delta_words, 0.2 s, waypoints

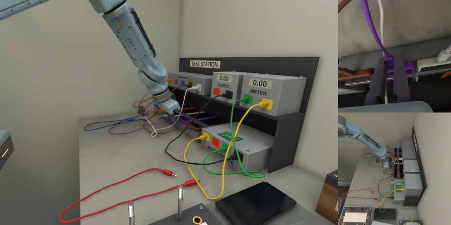R 12 219 655, 36 91 19, -44 -1 90, 11. Base. Camera 275, 1 28 96, 100 -2 0

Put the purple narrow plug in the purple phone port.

R right 3 up 2 near 1 close 11 B500500500
